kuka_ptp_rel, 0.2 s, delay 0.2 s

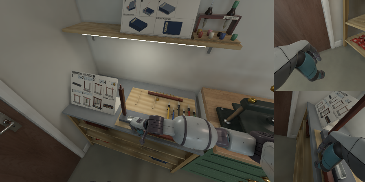R joints 49 45 -77 125 24 -60 41, 454 -14 833, 0 0 -100, 75 66 0, 33, tips 21 31 153, 30 85 154, 6 84 154. L joints -6 24 -43 68 -42 -61 155, 215 324 365, 25 1 -97, -25 -97 -7, 40, tips 21 -27 153, 30 -88 154, 6 -88 155. Torso joints 553. Base. Camera 131 -3 1537, 72 -2 -70, -3 -100 0

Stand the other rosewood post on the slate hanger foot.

R: PTP_REL {A1 -0.09, A2 1.09, A3 1.65, A4 3.45, A5 -1.07, A6 -3.79, A7 5.50}
R: GRIP(33.2)
L: PTP_REL {A1 -0.08, A2 -0.06, A3 -0.05, A4 -0.18, A5 -0.03, A6 0.03, A7 0.07}
L: GRIP(40.3)
SET_torso({t1 0.8})
